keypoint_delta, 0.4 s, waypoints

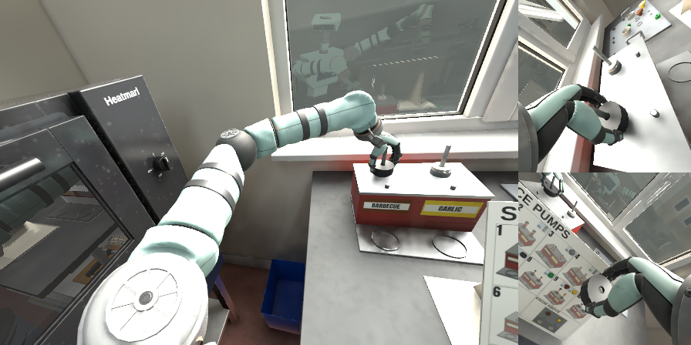R 566 202 33, -1 100 1, 33 0 94, 47, tips 14 9 105, 19 69 105, 6 69 105. L 288 343 477, -1 100 0, -96 -1 -29, 47, tips 13 -10 105, 20 -69 105, 6 -69 106. Base. Head 54 26. Camera 498, -9 54 84, 99 17 0

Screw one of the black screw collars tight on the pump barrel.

R499499500506501512496501486t500520497i499489499m500490498 L500501500517499543482499455t500485498i499510499m500511498 B501500500
